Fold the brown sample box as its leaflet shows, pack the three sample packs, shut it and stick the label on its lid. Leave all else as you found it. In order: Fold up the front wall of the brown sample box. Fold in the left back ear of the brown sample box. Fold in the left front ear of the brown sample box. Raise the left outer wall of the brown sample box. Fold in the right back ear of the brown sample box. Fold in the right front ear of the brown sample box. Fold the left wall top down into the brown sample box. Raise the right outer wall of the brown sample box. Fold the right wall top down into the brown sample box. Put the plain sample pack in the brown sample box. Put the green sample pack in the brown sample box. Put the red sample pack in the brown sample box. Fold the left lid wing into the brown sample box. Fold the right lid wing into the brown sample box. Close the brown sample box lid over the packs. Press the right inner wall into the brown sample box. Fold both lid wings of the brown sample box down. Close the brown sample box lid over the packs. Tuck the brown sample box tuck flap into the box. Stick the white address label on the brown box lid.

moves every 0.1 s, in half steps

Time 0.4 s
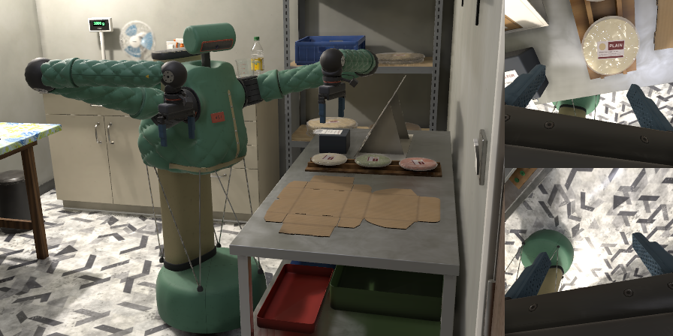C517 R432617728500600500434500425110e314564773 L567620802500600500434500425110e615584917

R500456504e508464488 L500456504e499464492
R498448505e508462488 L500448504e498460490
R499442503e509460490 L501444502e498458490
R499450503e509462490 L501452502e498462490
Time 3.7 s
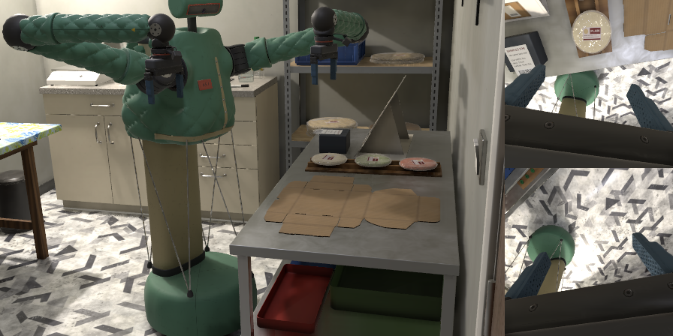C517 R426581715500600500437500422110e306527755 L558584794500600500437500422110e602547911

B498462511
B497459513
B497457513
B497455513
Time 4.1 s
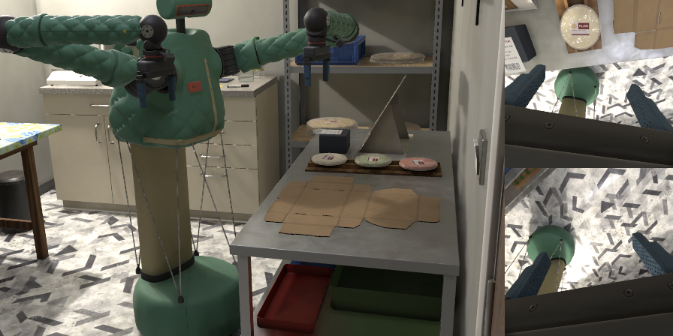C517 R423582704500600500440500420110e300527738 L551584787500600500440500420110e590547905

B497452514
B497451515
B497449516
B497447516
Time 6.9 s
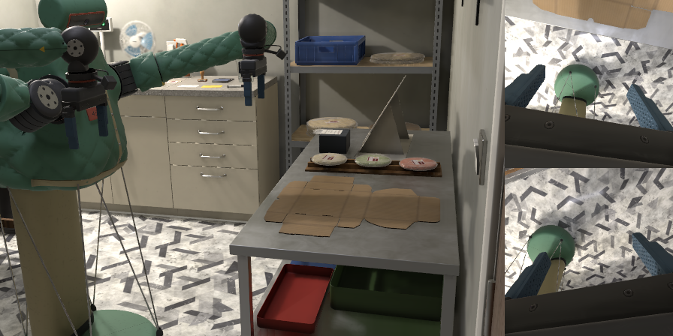C517 R399581591500600500467500405110e273527586 L496584710500600500468500405110e497547835

B498474508
B499477507
B499481506
B499484505
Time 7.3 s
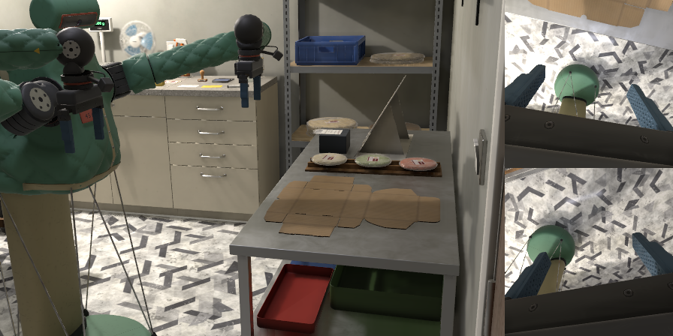C517 R399581583500600500469500405110e273527576 L493584704500600500470500405110e492547829

B499488503
B499492502
B500495502
hold
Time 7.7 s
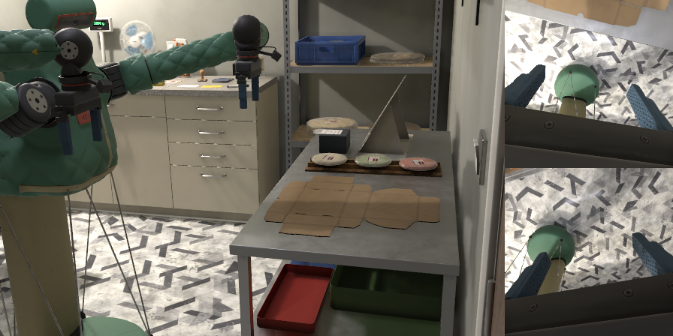C517 R399581579500600500470500404110e273527571 L492584701500600500471500404110e490547827

hold
hold
hold
hold
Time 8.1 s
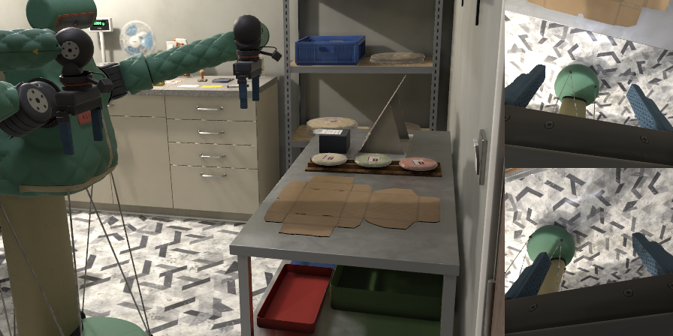C517 R399581579500600500470500404110e273527571 L492584701500600500471500404110e490547826

hold
L498500501499500503500
L495502498495498504500
L492504492492496508500e502506495
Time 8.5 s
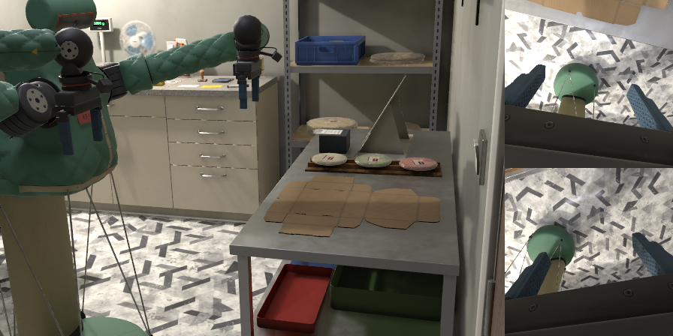C517 R399581579500600500470500404110e273527571 L492584701498600499471499404110e490547827

L488504488489494511500e502504495
L486504482487494516500e503508497
L484506478484492520500e504514498
L485506476481490521500e503514501
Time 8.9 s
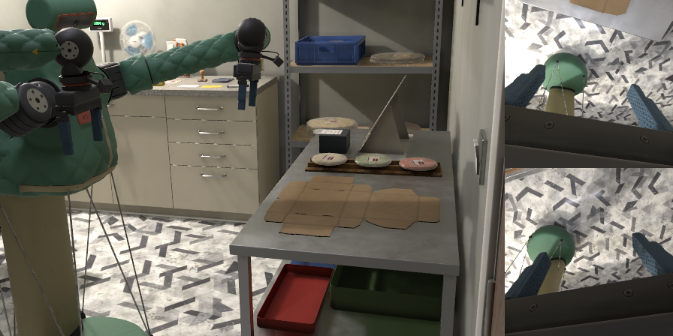C517 R399581579500600500470500404110e273527571 L489586696488599490477487404110e490548827

L486504471478488525500e503516503
L484500468477484527500e503516503
L484494463474480531500e504518498
L489490459473478533500e503520503
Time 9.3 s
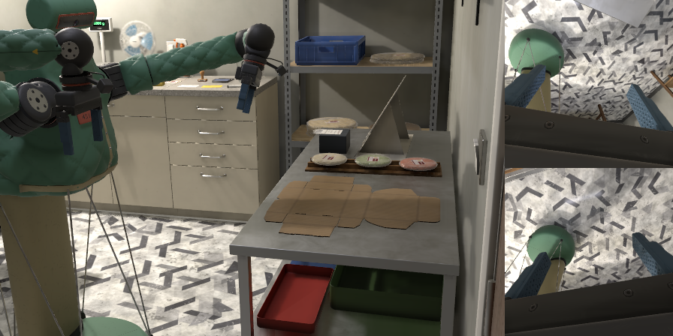C517 R399581579500600500470500404110e273527571 L486587689472592472492469405110e490550830

L494484455470474537500e503522503
L499480452469470539500e503522503
L511474454470468541500e503524507
L523466453469462544500e503526507
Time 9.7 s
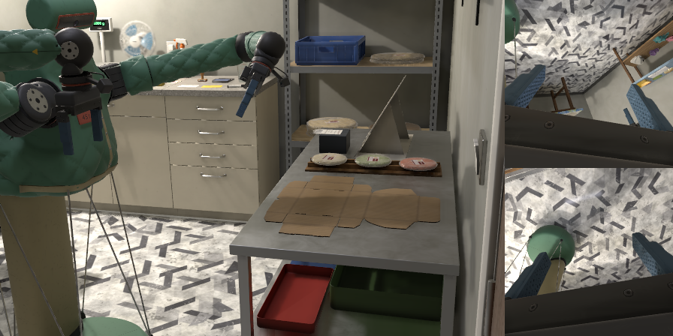C517 R399581579500600500470500404110e273527571 L487583679457573447522452415110e490553833

L538462456468458546500e502526510
L552460458468454548500e502528510
L571458463469450550500e502528510
L590462471470446552500e502530510
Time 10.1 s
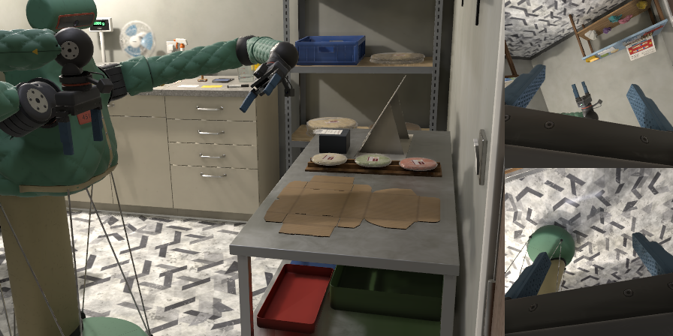C517 R399581579500600500470500404110e273527571 L498575669459543420563451440110e489557836

L607466481471444554500e501530513
L623474493473440555500e502532510
L636484503477438558500e502530506
L645500510478436560500e504530498
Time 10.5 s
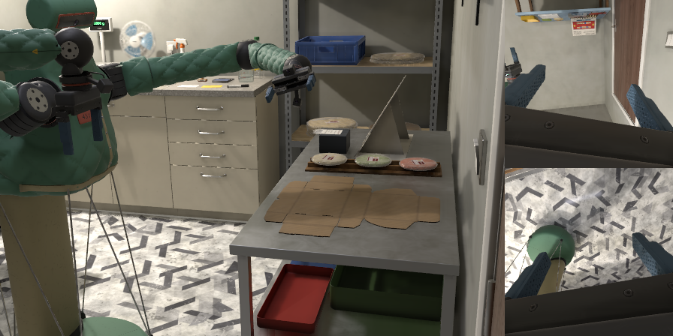C517 R399581579500600500470500404110e273527571 L523570667486515402596476482110e489561840

L649516519479436563500e505534496
L657538533483432566500e506534493
L656558549486432565500
L646568562489432566500
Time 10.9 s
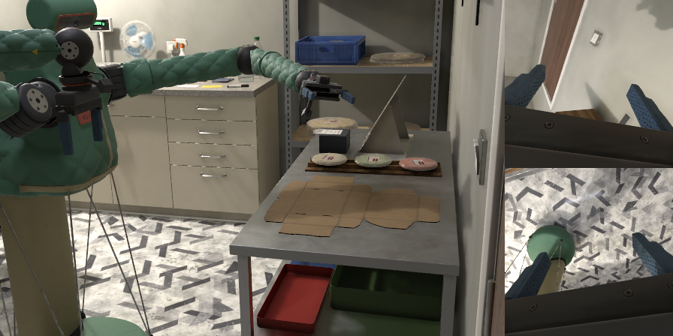C517 R399581579500600500470500404110e273528571 L555578672528506404593522528110e489567841

L641566575489432566500e505528491
L625568584489434566500e506526489
L609582593491434567500e503522492
L592590598493436566500e505520487
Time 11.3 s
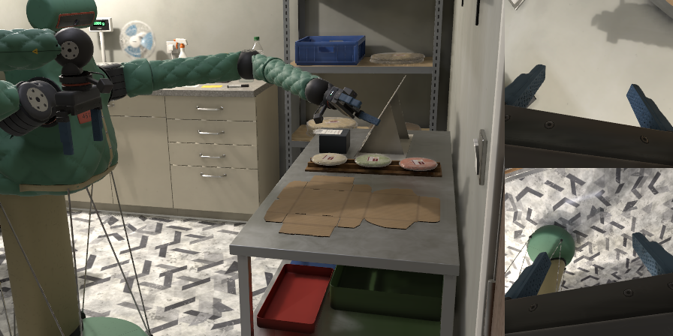C517 R399581579500600500470500404110e272527571 L582594689563522425550562561110e489571842

L570596598494440563500e505520487
L550596598495442561500e505516487
L533592597497444560500e505516487
L516574589498448555500
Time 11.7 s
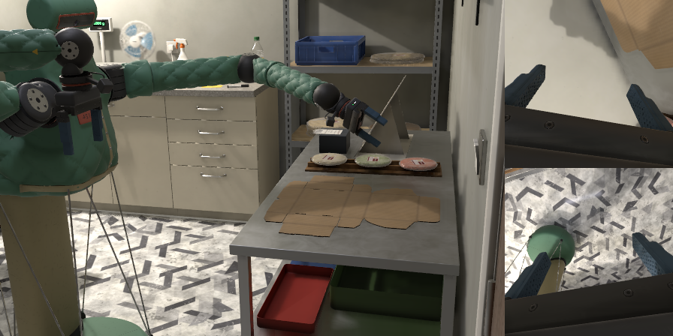C517 R399581579500600500470500404110e272527571 L594614709572551453491574567110e489574843

L504562581497450554500
L492556573498454551500
L483548566498458546500
L475542559499462544500
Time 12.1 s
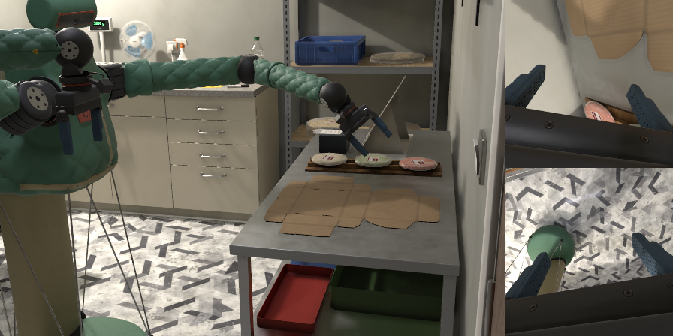C517 R399581579500600500470500404110e272526571 L593627724561575474445563554110e489576843

L473536553500466541500
L469530546501470539500
L466524538502474534500
L468520533502478530500
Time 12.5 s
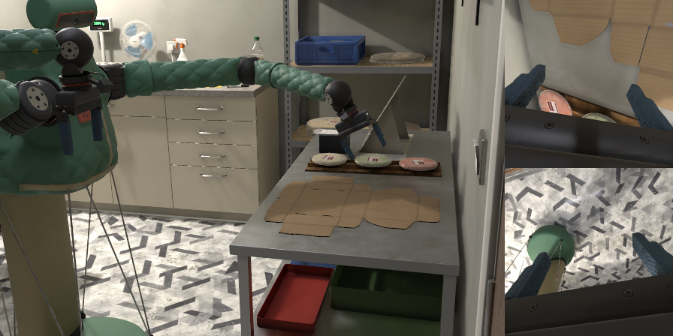C517 R399581579500600500470500404110e272526571 L587634733542590486419544539110e489577843

L471516530502482525500
L475510524502486521500
L479506518501488517500
L484502513501490513500
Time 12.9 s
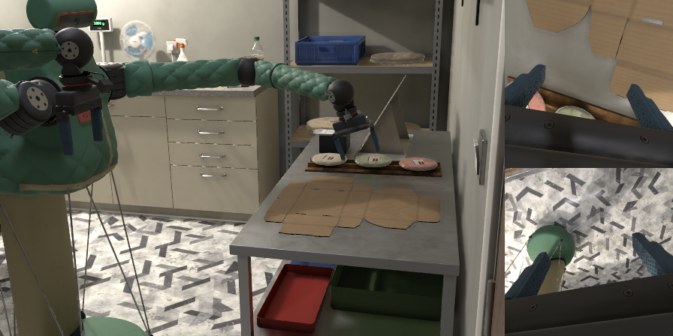C517 R399581579500600500470500404110e272526571 L582637738529595492409530530110e489577844

L489500509501494508500
L494498507
hold
hold
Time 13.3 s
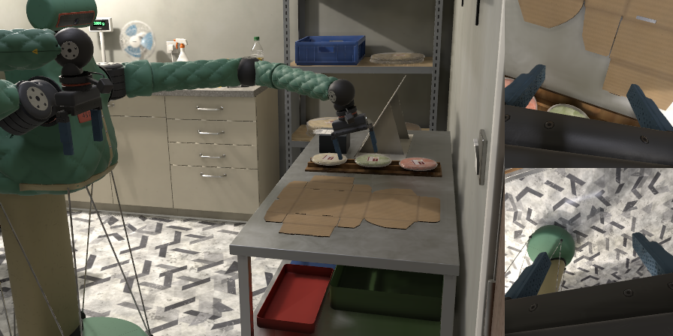C517 R399581579500600500470500404110e272526571 L581638739525596493407526527110e489577844

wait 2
L496496502
L497494503
hold
L497496503
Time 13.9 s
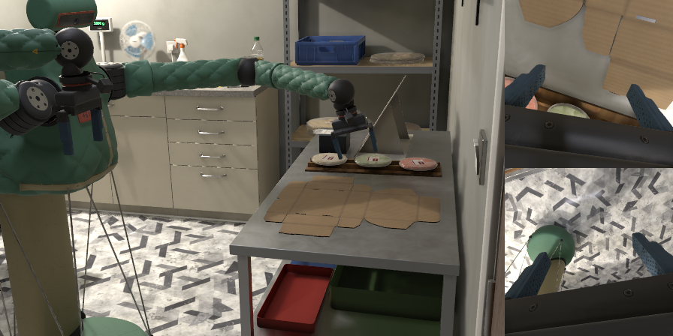C517 R399581579500600500470500404110e272526571 L581637739525596493407526527110e489577844

hold
hold
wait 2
R498500501
R501502497502500499500
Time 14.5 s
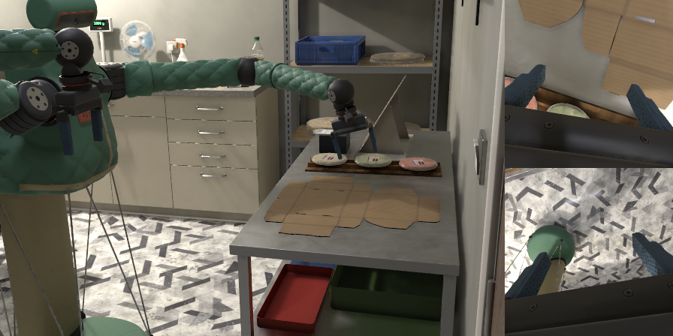C517 R399582579500600500470500404110e272527571 L581637739525596493407526527110e489577844

R502504495503498497500
R505506491503498497500e516530480
R506510489503498497500e517536478 L499496503
R507514486503498497500e518538477
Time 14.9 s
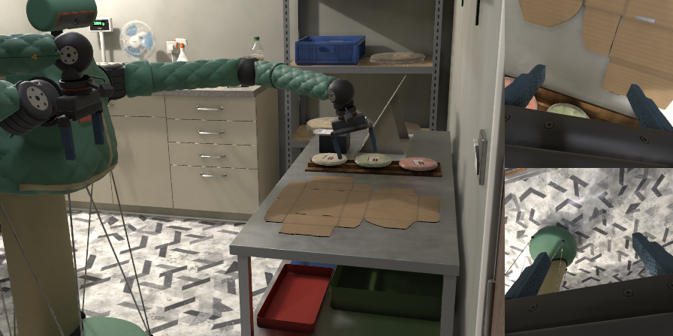C517 R401583577502600502471503404110e273531569 L581637739525596493407526527110e489577844

R511516485504496494500e516544476
R513520484506496493500e521552474
R516522480506494493500e523554473
R517526480506494493500e527560471
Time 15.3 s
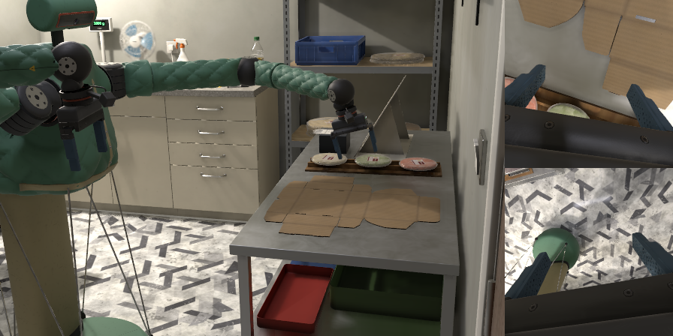C517 R404588573506600507475508404110e273538566 L581637739525596493407526527110e489577844

R522530480506494493500e530570468
R526534480508492492500e536576467
R531538480508492492500e536580467
R536542482507492491500e539586468
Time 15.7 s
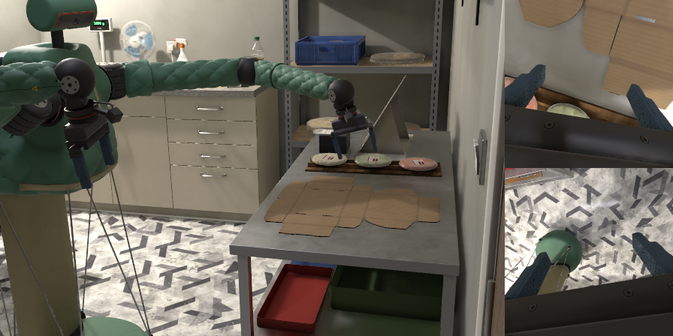C517 R410596568511599513481515403110e277550562 L581637739525596493407526527110e489577844

R539544485507490491500e548586469
R545548487505488491500e552592469
R550548490505488491500e557590471
R554552494505486491500e564590473
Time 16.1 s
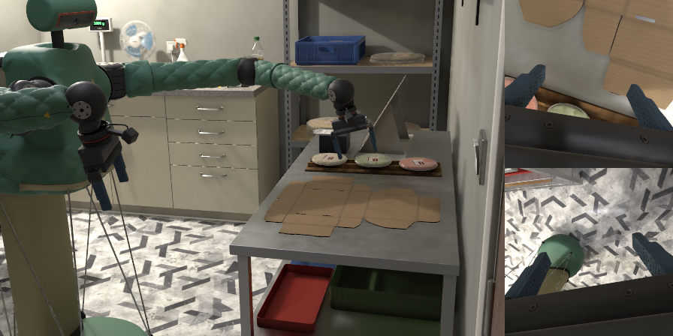C517 R418605565515597518488520403110e284564557 L581637739525596493407526527110e489577844

R560554498507486491500
R566556502505484491500
R571556509503484492500e583586480
R575554514503482492500e587576485
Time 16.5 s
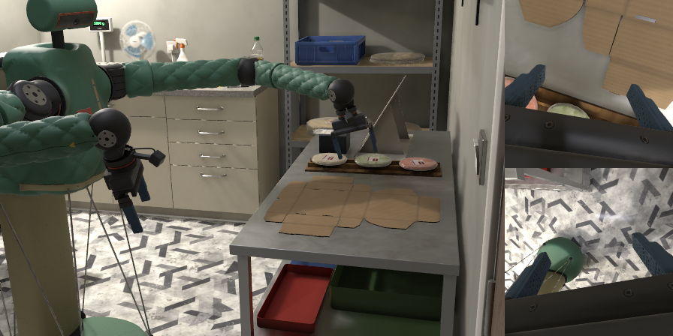C517 R434619564518595525502525403110e297580553 L581637739525596493407526527110e489577844

R583550521502482490500e593572489
R585552527501480491500e599572493
R588550532501480491500e599566497
R593548539499478492500e607558500
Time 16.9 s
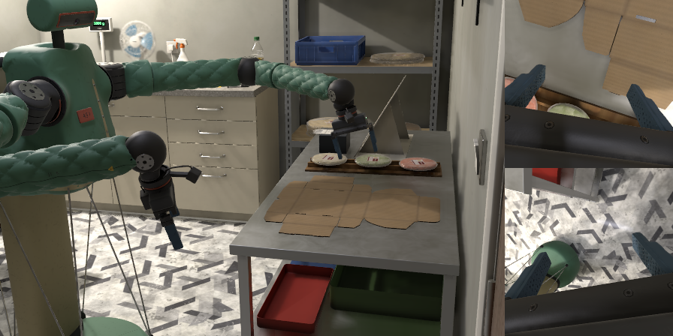C517 R450629568520594529516526405110e314592552 L581637739525596493407526527110e489577844

R593544545497478493500e613550504
R595538549494476492500e612542509
R596536552494476492500e612540513
R597532559494476492500e618532517
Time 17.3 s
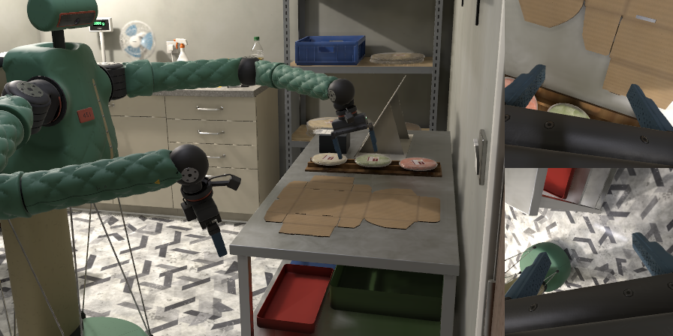C517 R473640579520593531535523409110e336600553 L581637739525596493407526527110e489577844

R596526561492476492500e620524521
R595520566491474493500e619514525
R594518568488474492500e617510529
R593512569488474492500e616506533
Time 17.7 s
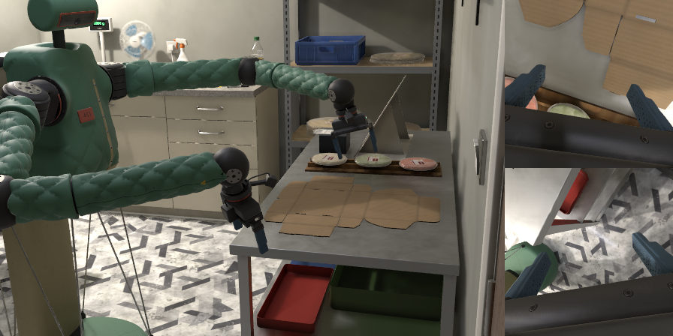C517 R493646592518594529553515417110e358602557 L581637739525596493407526527110e489577845

R588508569488474492500e615498536
R585504572486474493500e615492540
R578500567484476494500e607488541
R579496568484476494500e607484546
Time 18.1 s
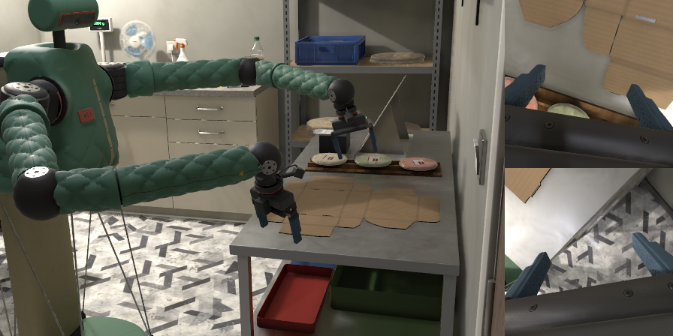C517 R512648606518596523568505427110e378600564 L581637739525596493407526527110e489577845

R573494565484476494500e600478546
R568490562484478494500e595480549
R565488561482478494500e594476551
R559486557482480494500e585476551
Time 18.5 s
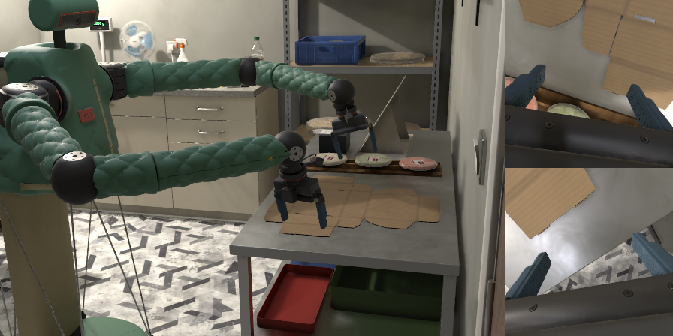C517 R527647619518597515580495440110e396594572 L581637740525596493407526527110e489577845

R555482553484480494500e580474551
R551482548484480494500e574478551
R547480545484482494500e569476551
R542480543485484496500e565476551
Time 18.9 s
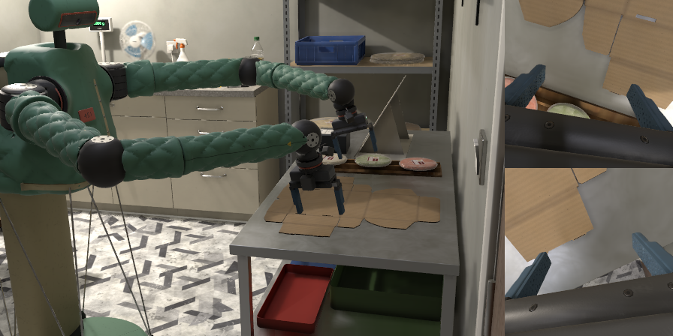C517 R537645628520598508586486452110e408587580 L581637740525596493407526527110e489577845

R538480538485486496500e560476548
R534482533486486497500e555484548
R530480529488488497500e549484544
R526482526490490496500e543482540
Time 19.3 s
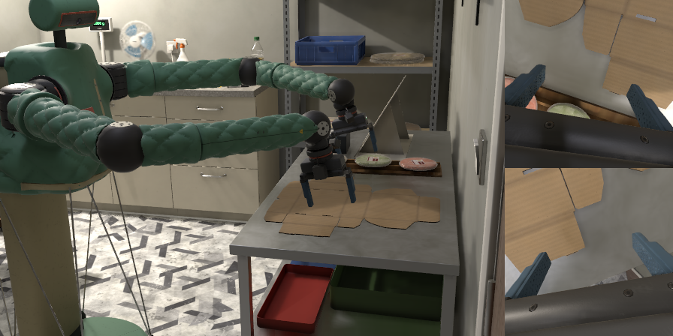C517 R546641636522598499591480463110e417581587 L581637740525596493407526527110e489577845

R523484523490490496500
R516484517492492497500
R513486514493494499500
R510490509495496498500e527496528
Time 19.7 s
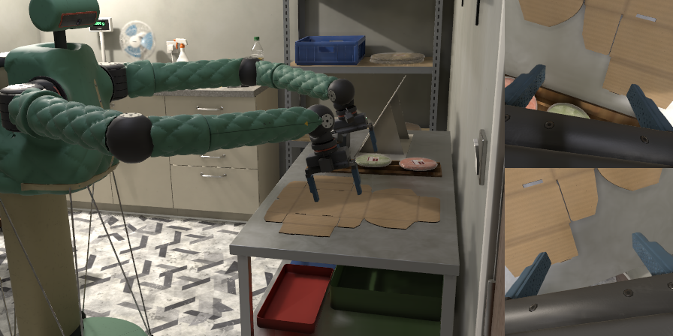C517 R551638641524597494592475471110e421578591 L581637740525596493407526527110e489577845

R506492508497496499500
R502494504
hold
hold
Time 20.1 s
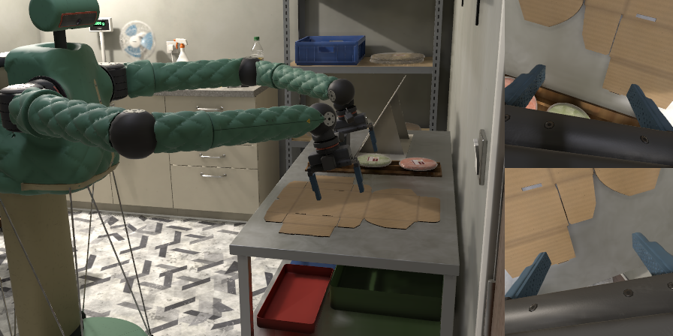C517 R552638642525597493593475473110e423576593 L581637740525596493407526527110e489577845

hold
hold
R496496500
R493494499
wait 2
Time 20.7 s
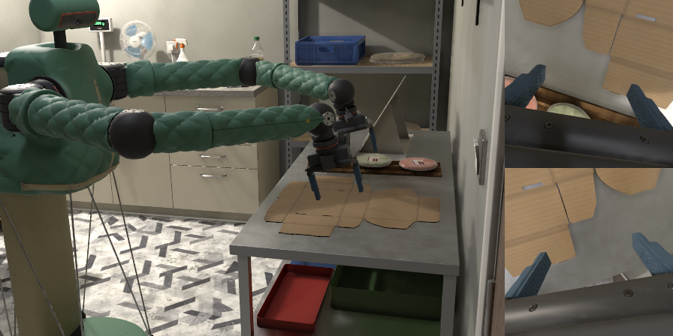C517 R552638642525597493593475473110e422576592 L581637740525596493407526527110e489577845

hold
R498526501497500499460 L497528499501500502460
R498558501497500499460 L497560499501500502460
R498580501500500500460 L497580499498500501460
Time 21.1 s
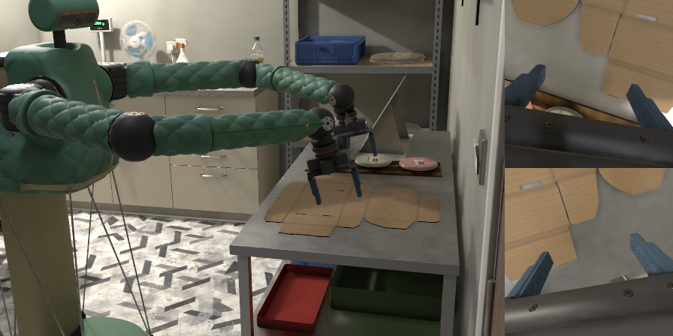C517 R552643642525597492593474473093e423579593 L581644740524597493407525527102e489580844

R499572498500500500460e518542521 L498570501498500501460e506542478
R497540499500500500460 L498540501500500500460e507524475
R496510500499500498460 L496510500500500500460
R495494498499500498468 L496494500499500498460
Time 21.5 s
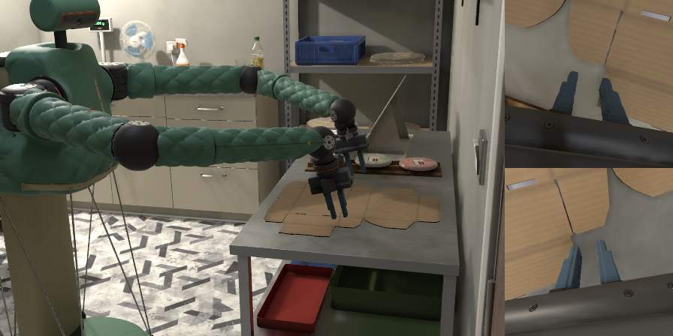C517 R552654642525597492593474473013e423583593 L581654740524597492407525527022e489584844

hold
hold
hold
hold
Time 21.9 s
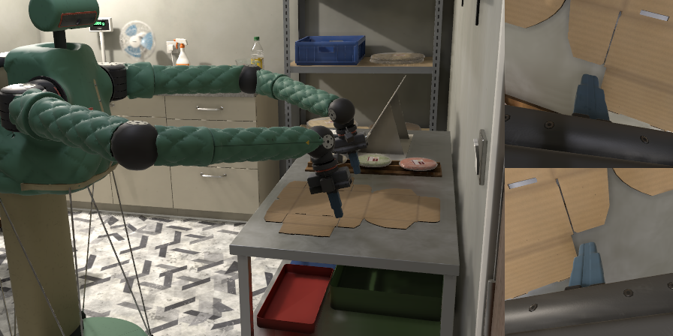C517 R552653642525596492593474473000e423583593 L581654740524597492407526527000e489584844

hold
hold
L495494498
hold
